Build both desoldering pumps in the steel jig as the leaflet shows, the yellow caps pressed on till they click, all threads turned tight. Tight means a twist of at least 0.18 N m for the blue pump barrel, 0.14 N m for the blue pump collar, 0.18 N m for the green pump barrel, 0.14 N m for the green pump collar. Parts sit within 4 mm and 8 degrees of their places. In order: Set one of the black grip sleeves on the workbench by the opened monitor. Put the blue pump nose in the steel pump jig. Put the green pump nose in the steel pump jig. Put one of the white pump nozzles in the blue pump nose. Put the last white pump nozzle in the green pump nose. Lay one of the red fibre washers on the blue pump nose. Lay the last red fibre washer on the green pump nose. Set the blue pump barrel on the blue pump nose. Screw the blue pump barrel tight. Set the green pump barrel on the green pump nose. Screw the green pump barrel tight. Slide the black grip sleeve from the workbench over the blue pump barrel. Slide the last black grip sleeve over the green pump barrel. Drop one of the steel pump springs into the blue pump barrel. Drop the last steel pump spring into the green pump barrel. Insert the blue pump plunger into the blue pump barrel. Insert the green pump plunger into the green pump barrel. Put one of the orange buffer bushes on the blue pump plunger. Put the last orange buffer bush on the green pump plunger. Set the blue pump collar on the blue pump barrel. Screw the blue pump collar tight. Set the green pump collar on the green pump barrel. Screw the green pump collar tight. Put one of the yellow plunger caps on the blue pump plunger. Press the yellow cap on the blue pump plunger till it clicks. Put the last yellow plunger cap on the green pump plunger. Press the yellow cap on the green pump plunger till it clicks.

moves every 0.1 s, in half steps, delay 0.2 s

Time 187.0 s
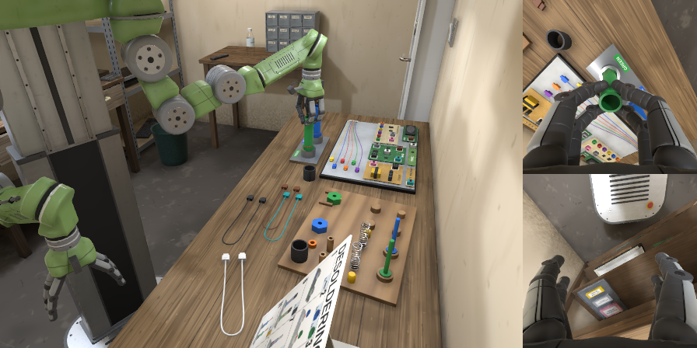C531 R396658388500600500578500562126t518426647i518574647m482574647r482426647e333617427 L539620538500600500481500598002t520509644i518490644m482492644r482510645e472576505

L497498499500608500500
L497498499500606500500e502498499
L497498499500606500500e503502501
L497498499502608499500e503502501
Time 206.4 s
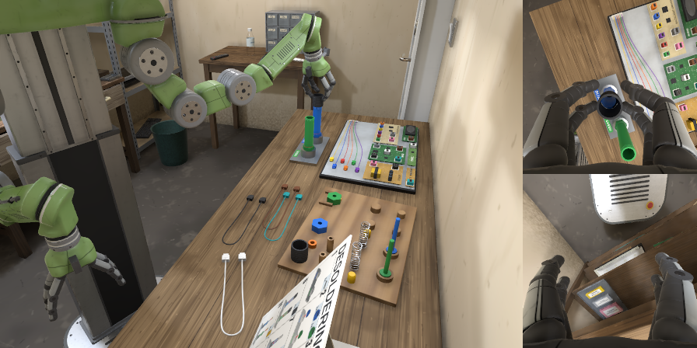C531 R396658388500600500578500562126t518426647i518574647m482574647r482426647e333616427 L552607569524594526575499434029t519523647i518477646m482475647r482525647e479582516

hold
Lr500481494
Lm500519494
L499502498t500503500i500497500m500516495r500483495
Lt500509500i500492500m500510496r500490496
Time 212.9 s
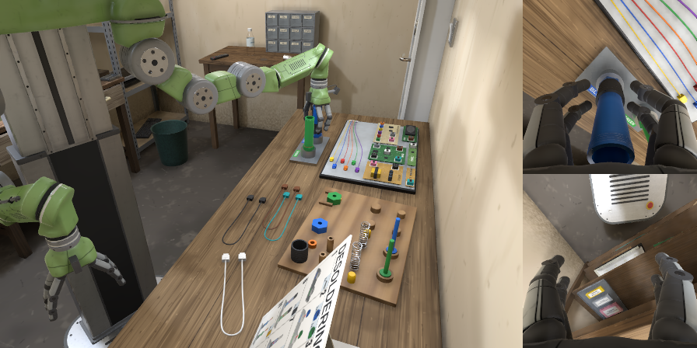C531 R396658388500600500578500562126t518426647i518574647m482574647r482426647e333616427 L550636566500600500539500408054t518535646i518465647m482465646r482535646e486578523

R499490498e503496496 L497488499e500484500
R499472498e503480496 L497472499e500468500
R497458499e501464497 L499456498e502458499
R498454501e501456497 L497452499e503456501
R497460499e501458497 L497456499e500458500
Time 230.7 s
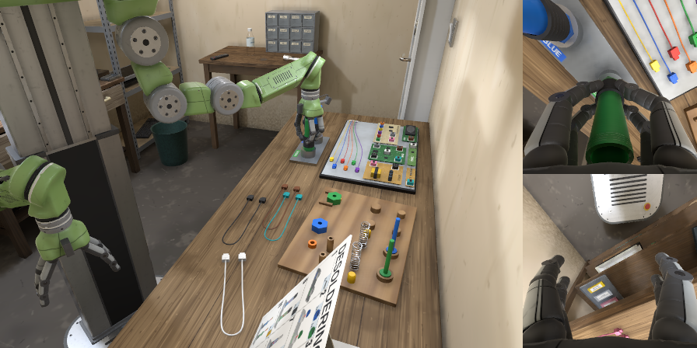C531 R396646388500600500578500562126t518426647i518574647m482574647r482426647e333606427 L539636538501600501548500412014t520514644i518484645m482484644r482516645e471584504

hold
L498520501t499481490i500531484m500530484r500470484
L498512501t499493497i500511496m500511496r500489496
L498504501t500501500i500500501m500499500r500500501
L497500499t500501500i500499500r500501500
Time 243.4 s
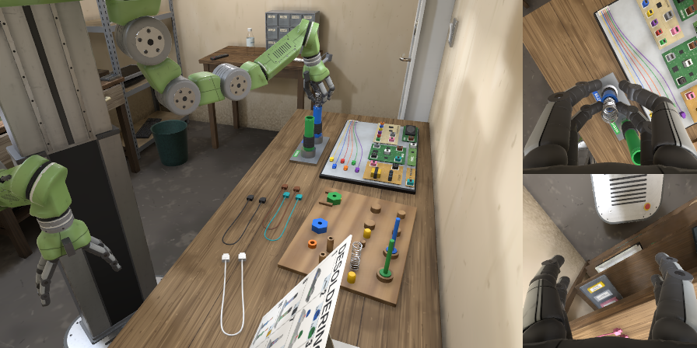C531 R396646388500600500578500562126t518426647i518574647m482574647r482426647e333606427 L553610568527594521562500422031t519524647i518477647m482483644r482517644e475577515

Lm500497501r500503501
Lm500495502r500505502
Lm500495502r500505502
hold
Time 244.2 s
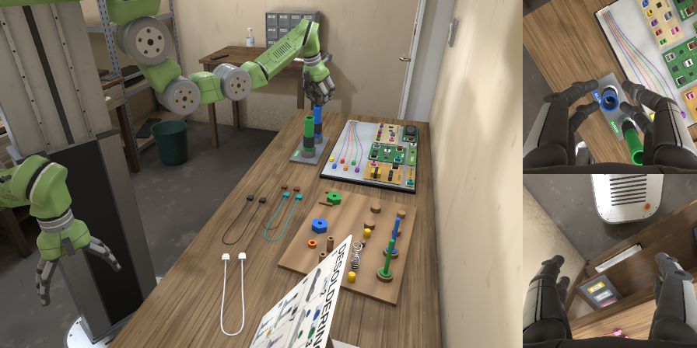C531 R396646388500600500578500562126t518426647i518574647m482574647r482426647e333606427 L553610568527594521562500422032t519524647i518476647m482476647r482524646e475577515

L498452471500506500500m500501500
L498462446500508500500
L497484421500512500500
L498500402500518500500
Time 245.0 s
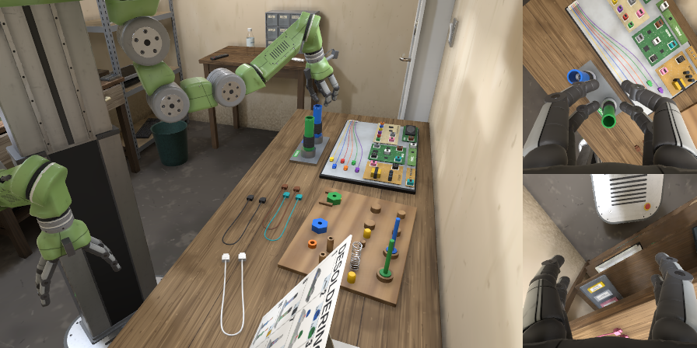C531 R396646388500600500578500562126t518426647i518574647m482574647r482426647e333606427 L553603540530594517548501412031t519523647i518477647m482477647r482524646e471579502

L497514392498520501500
L497514392498518501500
L499514391500518500500
L499514391499520498500
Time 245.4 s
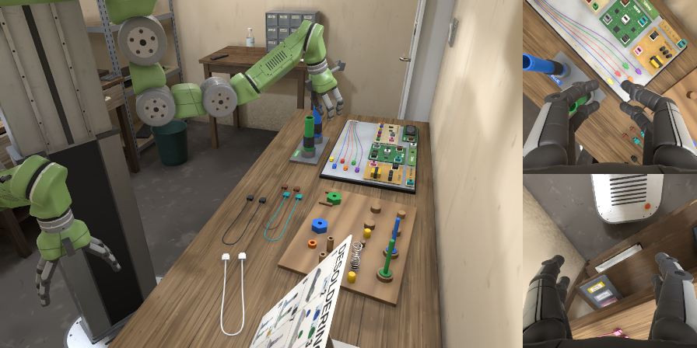C531 R396646388500600500578500562126t518426647i518574647m482574647r482426647e334606427 L553607516532594513535500406031t519523647i518477647m482477647r482524646e466583492

L497514392497520499500
L497512392498520501500
L497512392498520501500
L498514394500520500500
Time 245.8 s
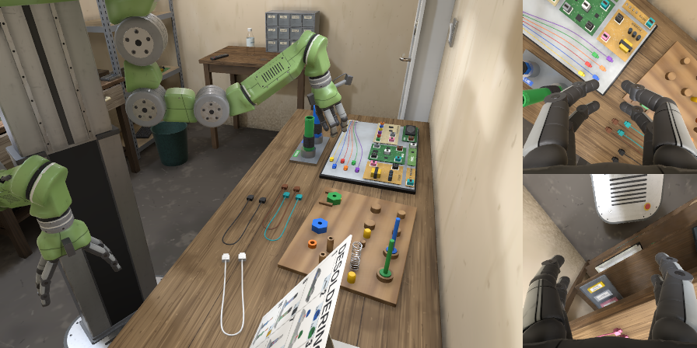C531 R396646388500600500578500562126t518426647i518574647m482574647r482426647e334606427 L553610492533594508521500402031t519523647i518477647m482477647r482524646e463586484

L498514394500518500500
L497514392497518499500
L497514392497520499500
L497512392500520500500
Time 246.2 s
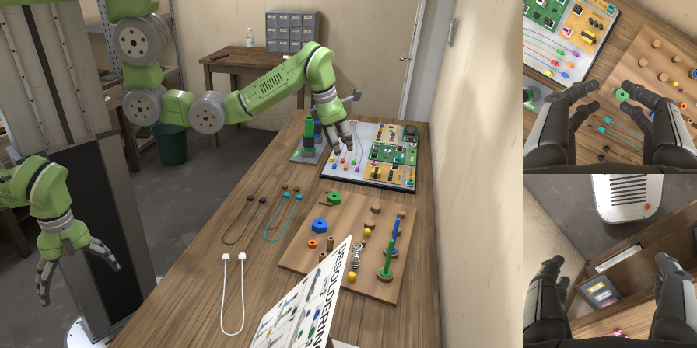C531 R396646388500600500578500562126t518426647i518574647m482574647r482426647e334606427 L553614466534594502506500400031t519523647i518477647m482477647r482524646e462587477

L499512391498520501500
L499514391497520499500
L497514392499518498500
L498512394499518498500
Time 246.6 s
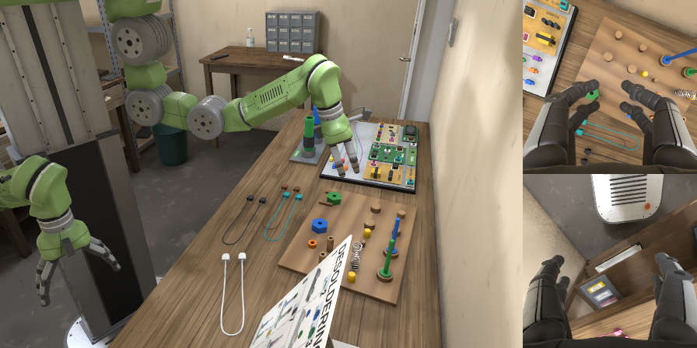C531 R396646388500600500578500562126t518426647i518574647m482574647r482426647e334606427 L553617445534594498493500400031t519523647i518477647m482477647r482524646e464588469

L498512394497520499500
L498512394497520499500
L498512394499520498500
L498512394499520498500
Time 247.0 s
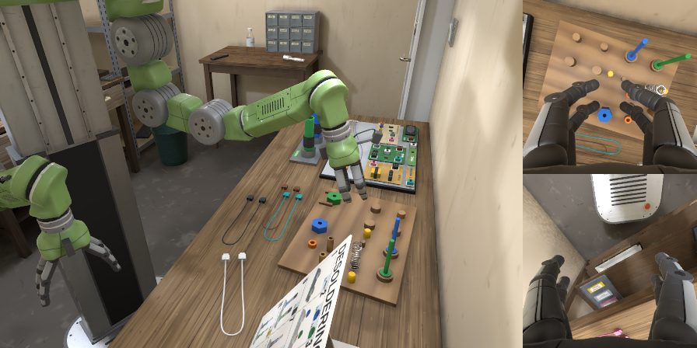C531 R396646388500600500578500562126t518426647i518574647m482574647r482426647e333606427 L553620421533594493479500402031t519523647i518477647m482477647r482524646e468586460

L498514405497518499500
L499516420497514499500
L499522448497510499500
L500528475
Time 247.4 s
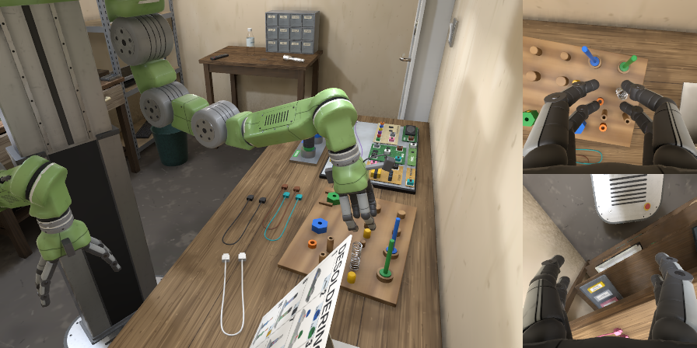C531 R396646388500600500578500562126t518426647i518574647m482574647r482426647e333606427 L553624400532594489467500406031t519523647i518477647m482477647r482524646e471584450

L499520494
L498508501500500500500
hold
hold
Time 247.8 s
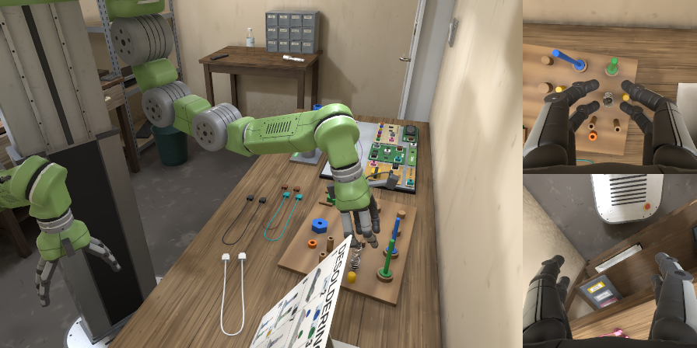C531 R396646388500600500578500562126t518426647i518574647m482574647r482426647e333606427 L553628396532594488465500406031t519523647i518477647m482477647r482524646e472585449

hold
hold
L499498503
L500498504
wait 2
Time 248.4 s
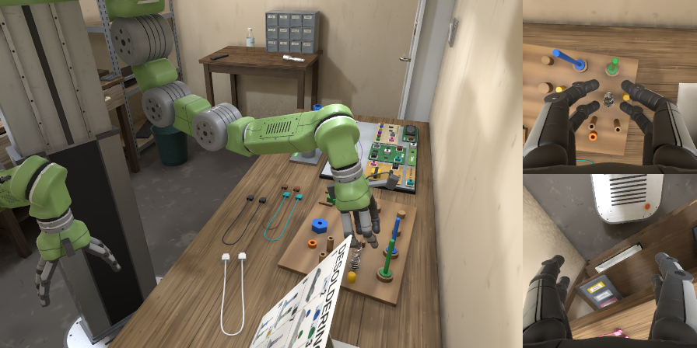C531 R396646388500600500578500562126t518426647i518574647m482574647r482426647e333606427 L553628397532594488465500406031t519523647i518477647m482477647r482524646e472585449

hold
L498518501
L498540501
L497554502
L499552503
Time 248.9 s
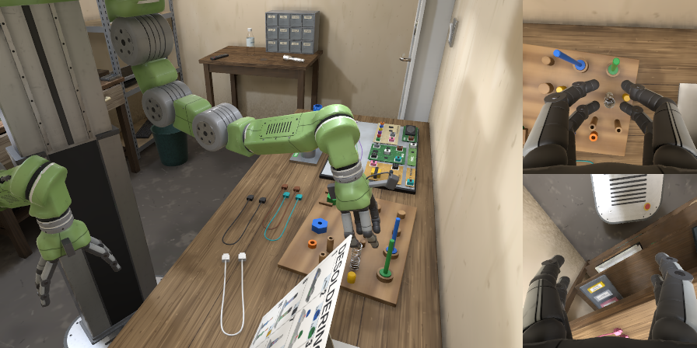C531 R396646388500600500578500562126t518426647i518574647m482574647r482426647e333606427 L553631397532594488465500406031t519523647i518477647m482477647r482524646e471586449

L499540503
L498524501
hold
hold
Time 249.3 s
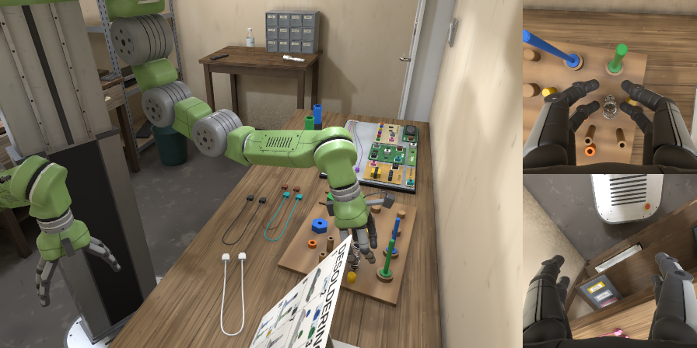C531 R396646388500600500578500562126t518426647i518574647m482574647r482426647e333606427 L553641397532594488465500406031t519523647i518477647m482477647r482524646e471590450

L498498501
hold
Lt500497500i500503500m500503500r500498500
Lt500495500i500505500m500505500r500496500
Lt500495500i500505500m500505500r500496500
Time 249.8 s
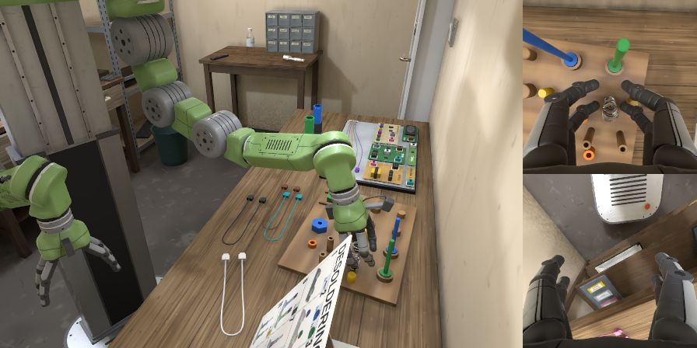C531 R396646388500600500578500562126t518426647i518574647m482574647r482426647e333606427 L553642397532594488465500406031t519523647i518477647m482477647r482524646e471590450

Lt500495500i500505500m500505500r500496500
Lt500496500i500504500m500504500r500496500
Li500503500m500503500r500496500
Lt500499500r500499500
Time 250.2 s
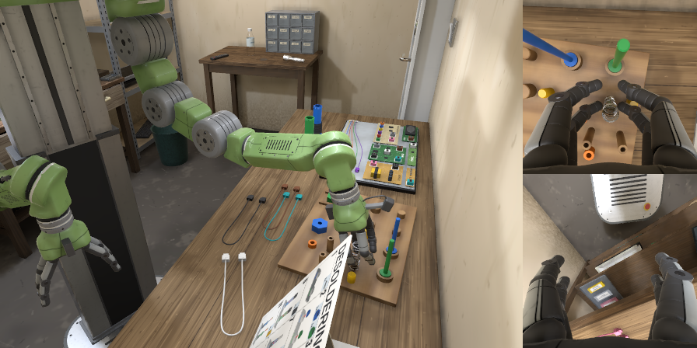C531 R396646388500600500578500562126t518426647i518574647m482574647r482426647e333606427 L553642397532594488465500406018t519517647i518482647m482482647r482520646e471590450

Lt500497499i500506498m500506498r500495498
L498496501t500495498i500507497m500508497r500493497
L498488501t500494498i500508497m500509497r500491497
L498478501t500502501i500497501m500501500r500497501
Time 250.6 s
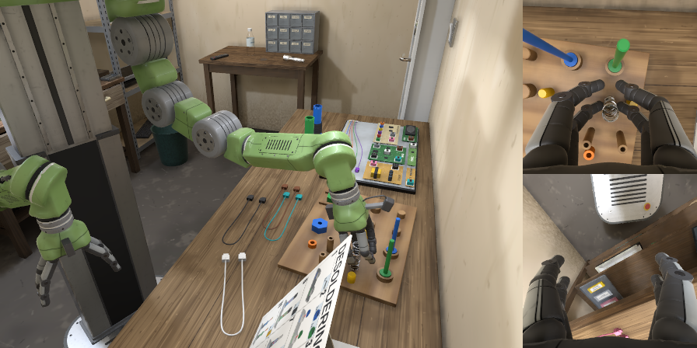C531 R396646388500600500578500562126t518426647i518574647m482574647r482426647e333606427 L553642397532594488465500406011t519514646i518487646m482484647r482518646e471590450

L498472501r500497501
L497466504
L498448508m500502500r500496500
L496432518500496500500r500495499
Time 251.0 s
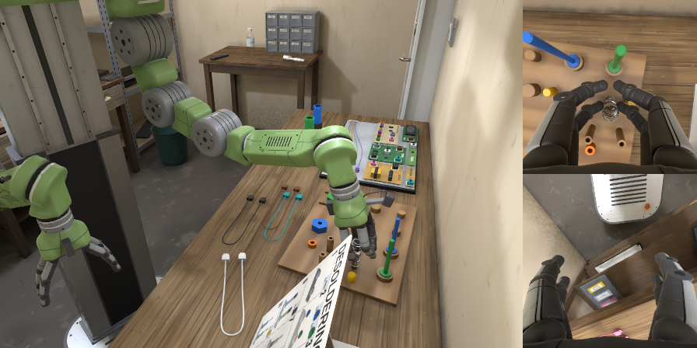C531 R396646388500600500578500562126t518426647i518574647m482574647r482426647e333606427 L553637397532594488465500406011t519514646i518487646m482483647r482517647e471588450

L496428541500490500500m500503499
L492434568500486500500m500504499
L491448590500482500500m500505498r500495498
L491462603501478502500
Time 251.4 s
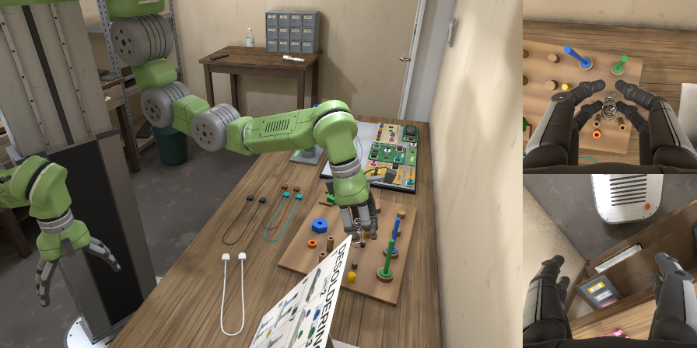C531 R396646388500600500578500562126t518426647i518574647m482574647r482426647e333606427 L552624403533594489469500405013t519515647i518486646m482483648r482516648e470585453

L492472610501478502500m500506498
L491474611501478502500r500495498
L490476609503476501500m500506498
L490474609503476501500m500507498
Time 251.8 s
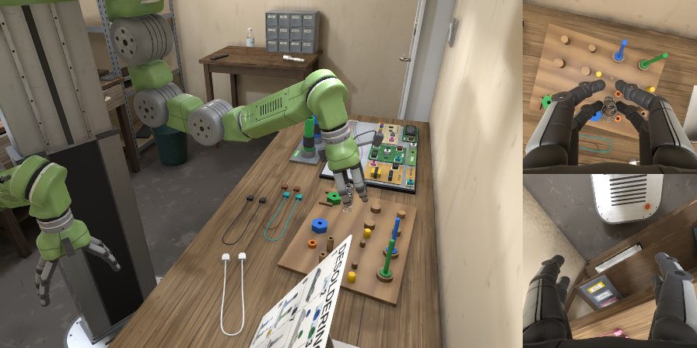C531 R396646388500600500578500562126t518426647i518574647m482574647r482426647e333606427 L551616425534594493483499401013t519515647i518486646m482483647r482516647e465587463

L491474611501476502500
L491474611501476502500m500508498r500494498
L491474611503476501500
L490474609503476501500
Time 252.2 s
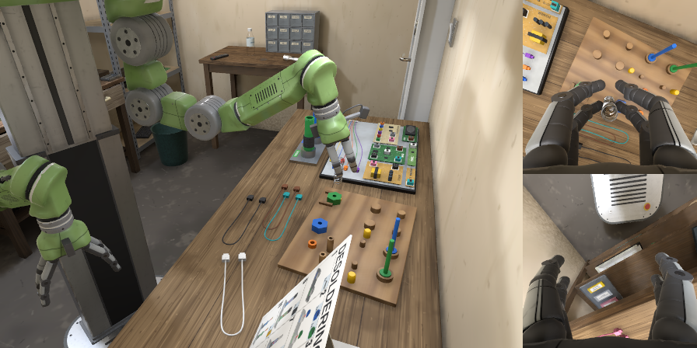C531 R396646388500600500578500562126t518426647i518574647m482574647r482426647e333606427 L549610449534594499501499400013t519515647i518486646m482483647r482516647e462586471

L488474610501478502500m500508497r500493497
L489474612501478502500
L491474611502476499500
L490474609502476499500m500508497
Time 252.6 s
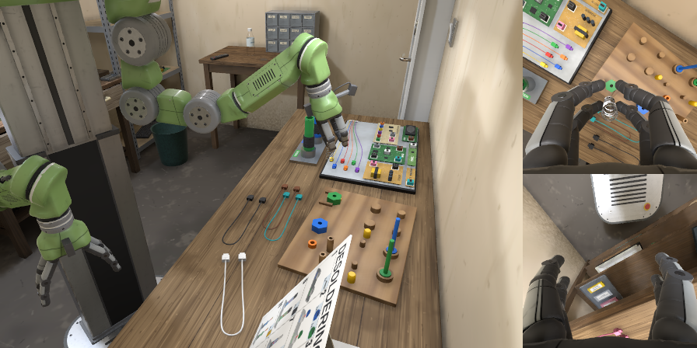C531 R396646388500600500578500562126t518426647i518574647m482574647r482426647e334606427 L547605472534594505517499402013t519515647i518486646m482484647r482516647e460584479

L490472609501476502500
L490472609501478502500m500509497r500492498e516492532
Re498496501 L490472606502478499500r500492497e518498533
L490474606502476499500r500491497
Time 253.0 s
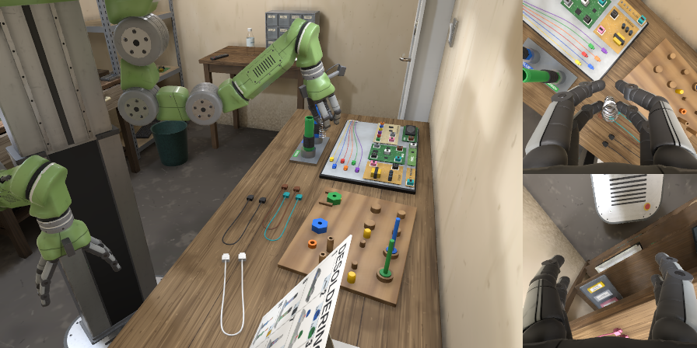C531 R396646388500600500578500562126t518426647i518574647m482574647r482426647e334606427 L545599496532594511534499406013t519515647i518486646m482484647r482517647e461581486

L491472608501476502500
L489474607501478502500
L488478603502478499500m500509496r500490497
L489490595502480499500
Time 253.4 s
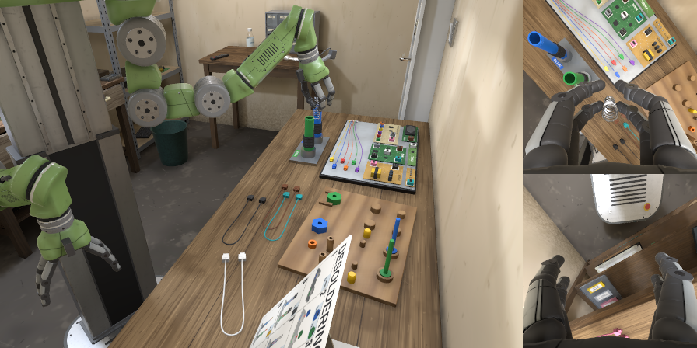C531 R396646388500600500578500562126t518426647i518574647m482574647r482426647e333605427 L544594519529594516550499413013t519515647i518486646m482484647r482517647e464578494

L492516576502484499500
L495540553502488499500
L497548527m500510497r500489497
L496542509
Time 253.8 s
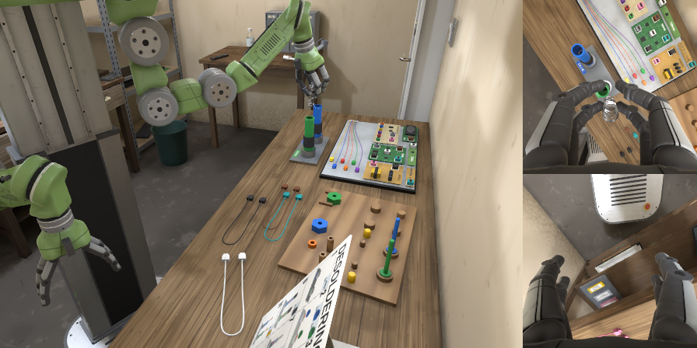C531 R396646389500600500578500562126t518426647i518574647m482574647r482426647e333605427 L542595538527594520561499421013t519515647i518486646m482484646r482516647e466579500

L496526500
Lr500489496
L499498498500498500500m500511496
hold
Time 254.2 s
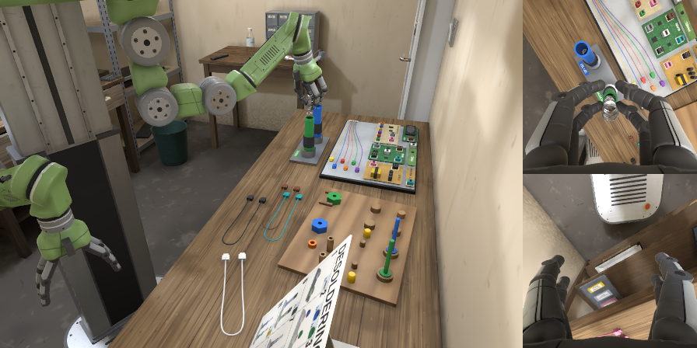C531 R396646388500600500578500562126t518426647i518574647m482574647r482426647e333605427 L542603541527594521562500422013t519515647i518486646m482484647r482516647e465583500

hold
L497498499m500512496
hold
L496496497r500489495
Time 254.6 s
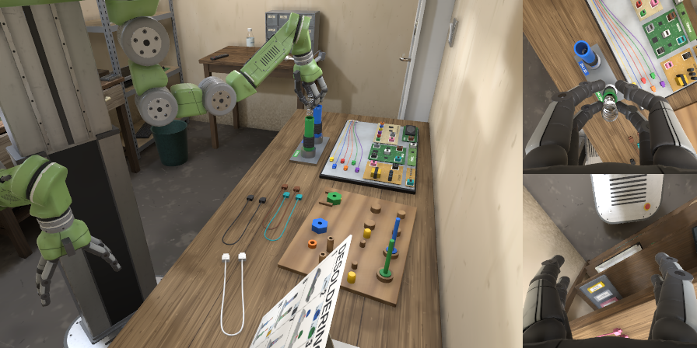C531 R396646388500600500578500562126t518426647i518574647m482574647r482426647e333605427 L542603541526594521563500422013t519515647i518486646m482484647r482516647e465583500

hold
L496498497m500513496
hold
hold
Lm500513495r500488496
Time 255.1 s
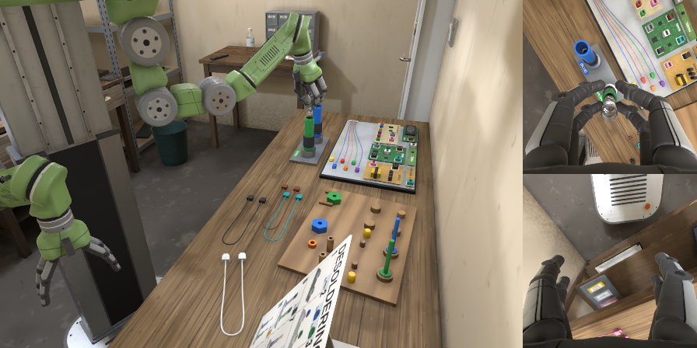C531 R396646388500600500578500562126t518426647i518574647m482574647r482426647e333605427 L542602540527594521563500422013t519515647i518486646m482484647r482516646e465583500

L497502499
L497510499
L497512499m500513495
L497512499
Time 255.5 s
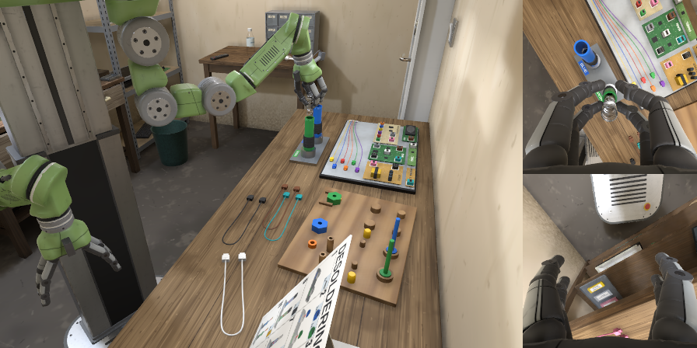C531 R396646388500600500578500562126t518426647i518574647m482574647r482426647e333605427 L542603540527594521563500422013t519515647i518486646m482484647r482516647e465584500

L497512499
L497516499m500514495r500487496
L497514499
L497512499r500486495
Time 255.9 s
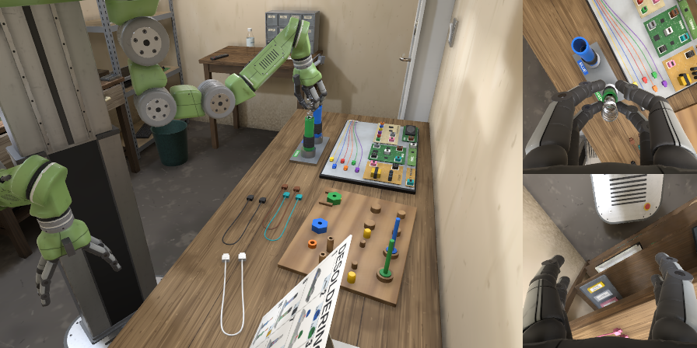C531 R396646388500600500578500562126t518426647i518574647m482574647r482426647e333605427 L542606540526594521563500422013t519515647i518486646m482484647r482516647e464586500

L497512499m500514494
L497510499
L499506498
hold
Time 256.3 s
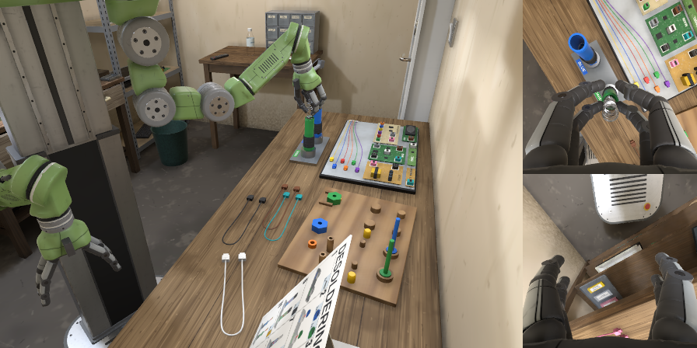C531 R396646388500600500578500562126t518426647i518574647m482574647r482426647e333605427 L542610540526594521563500422013t519515647i518486646m482485647r482516647e463587499

Lr500485494
hold
hold
Lt500506500i500494501m500508495r500491495
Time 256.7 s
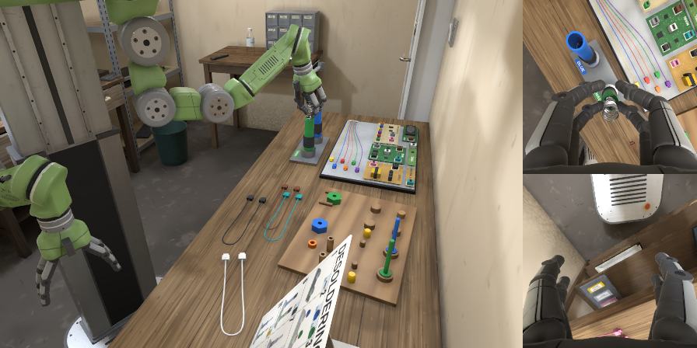C531 R396646388500600500578500562126t518426647i518574647m482574647r482426647e333605427 L542610540527594521563500422013t519515647i518486646m482485647r482516647e463588499

Lt500510500i500490501m500503496r500496496
Lm500501496r500498496
Lm500500497r500499497
Lm500499499r500500499
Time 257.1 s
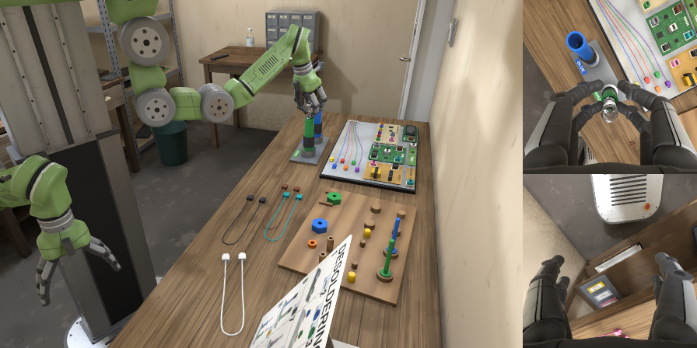C531 R396646388500600500578500562126t518426647i518574647m482574647r482426647e333605427 L542610540527594521563500422027t519522647i518479647m482483645r482516645e463588499

Lm500499500r500502500
Lm500498501r500503501
Lm500497501r500504501
Lm500495502r500505502
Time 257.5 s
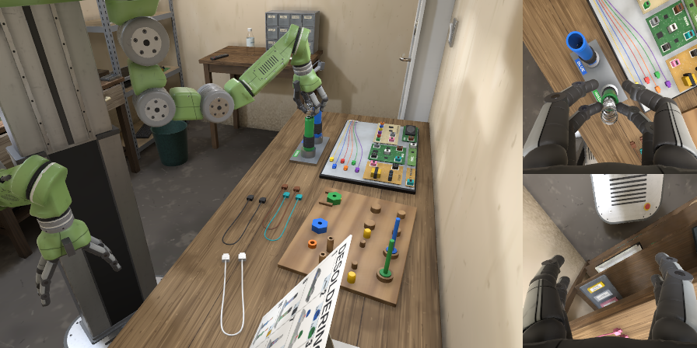C531 R396646388500600500578500562126t518426647i518574647m482574647r482426647e333605427 L542610540527594521563500422033t519525647i518476647m482482644r482518644e463588499

Lm500495502r500505502
hold
Lr500502501
hold
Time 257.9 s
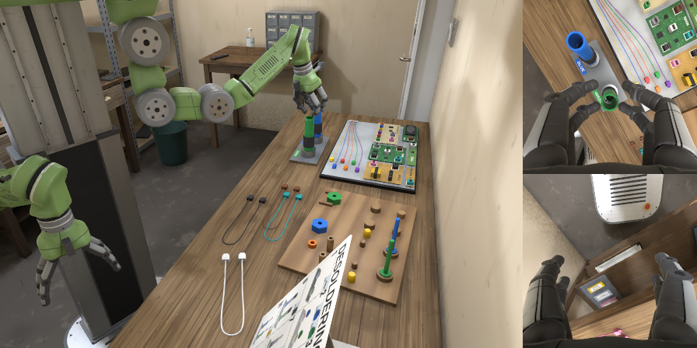C531 R396646388500600500578500562126t518426647i518574647m482574647r482426647e333605427 L542610540527594521563500422033t519525647i518476647m482476646r482524646e463588499

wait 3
L498476497500502500500t500499500i500502499
L500454488t500491498i500514496m500511497r500488497
L505452468502506499500t500498500i500503500m500501501r500498500
L511464446502510499500t500495499i500508498m500507499r500492498
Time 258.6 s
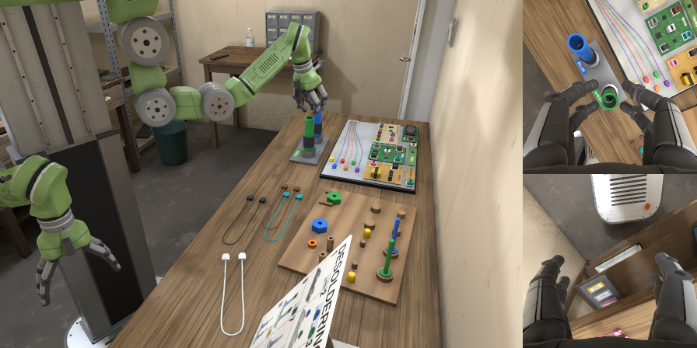C531 R396646389500600500578500562126t518426647i518574647m482574647r482426647e333605427 L542606539527594521562500421027t519522646i518479646m482478646r482522646e464585499

L518484421499516498500t500502501i500496501m500498501r500503501
L524500404499520498500m500499501
L524508395501520497500
L525510392501520497500
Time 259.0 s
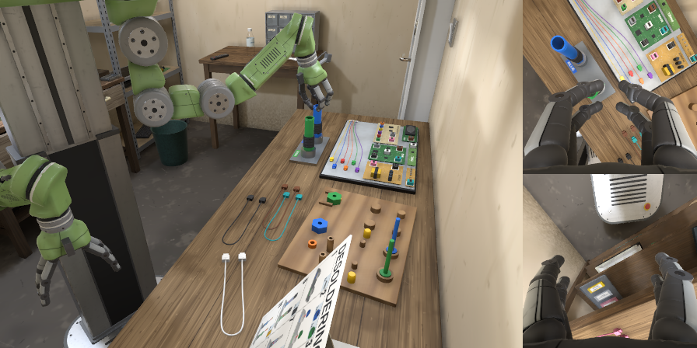C531 R396646388500600500578500562126t518426647i518574647m482574647r482426647e333605427 L546602524530594518553500415023t519520646i518482646m482480646r482519646e465584494

L526510394499520498500i500499501
L526510394499522498500
L524510395498522497500
L524510395498522497500
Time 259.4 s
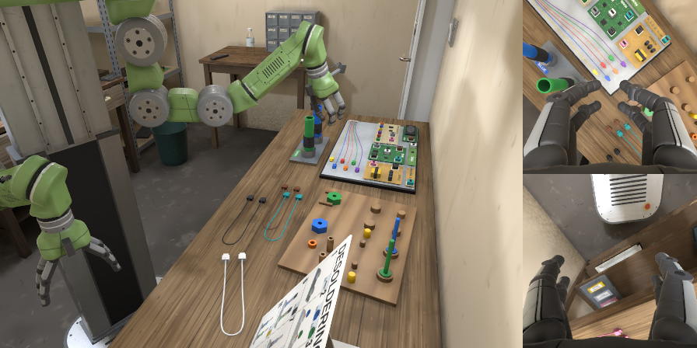C531 R396646388500600500578500562126t518426647i518574647m482574647r482426647e333605427 L552604501533593514539500408026t519521647i518479647m482479647r482521646e466586486

L526510394501520497500
L526510394501522497500
L524508395498522497500
L524508395498520497500
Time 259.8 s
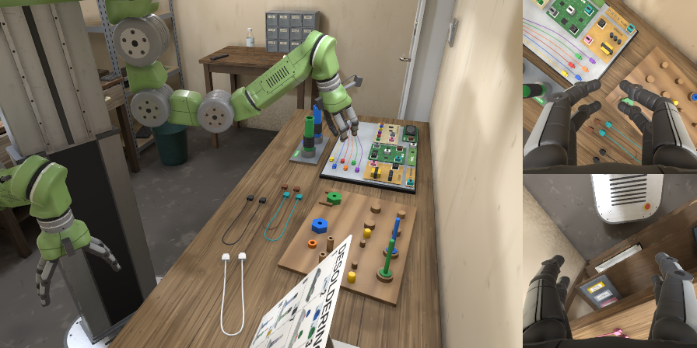C531 R396646388500600500578500562126t518426647i518574647m482574647r482426647e333605427 L558607477537593509524500403026t519521647i518479647m482479647r482521646e469587478

L525510397500520496500
L525510397501522497500
L526510394499522498500
L527508396498522497500
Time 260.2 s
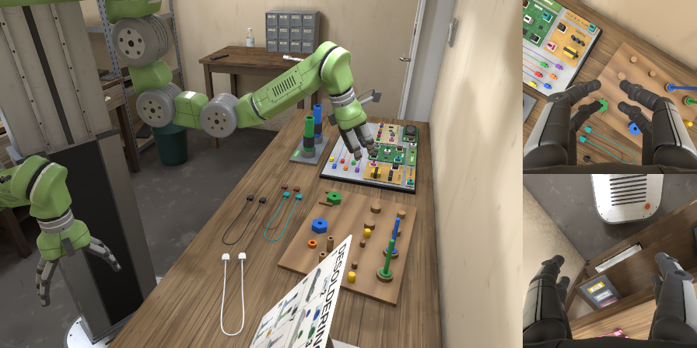C531 R396646388500600500578500562126t518426647i518574647m482574647r482426647e333605427 L564610454539592504509500400026t519521647i518479647m482479647r482521646e473586470

L525508397498522497500
L525508397500522496500
L525508397500520496500
L526508399498520497500
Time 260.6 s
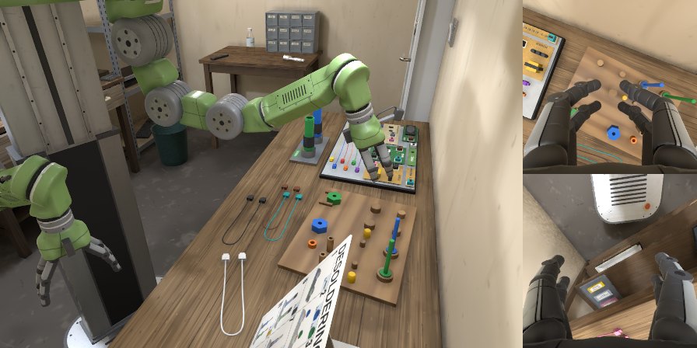C531 R396646388500600500578500562126t518426647i518574647m482574647r482426647e333605427 L570612431540592497493500400026t519521647i518479647m482479647r482521646e479583460

L524508407498520497500
L519510423498516497500
L511518450498510497500
L505522476499506498500
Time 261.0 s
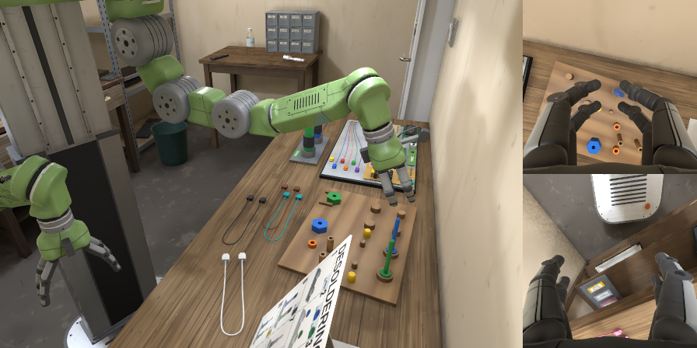C531 R396646388500600500578500562126t518426647i518574647m482574647r482426647e333605427 L576615409541591491479500402026t519521647i518479647m482479647r482521646e484577451

L502514495
L500504500
hold
hold
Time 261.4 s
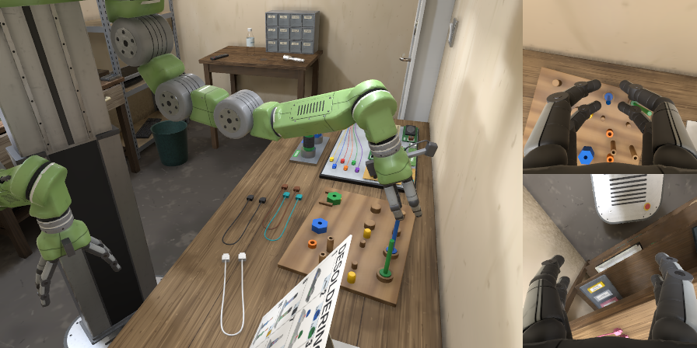C531 R396646388500600500578500562126t518426647i518574647m482574647r482426647e333605427 L577618407541591490477500403026t519521647i518479647m482479647r482521646e485577449

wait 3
L497498504
hold
L499498503
hold
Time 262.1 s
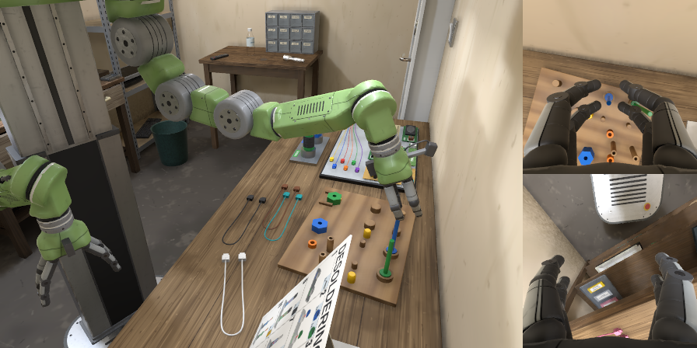C531 R396646388500600500578500562126t518426647i518574647m482574647r482426647e333605427 L577618407541591490477500403026t519521647i518479647m482479647r482521646e485577450

hold
L498520501
L498546501
L497568502
L498576501
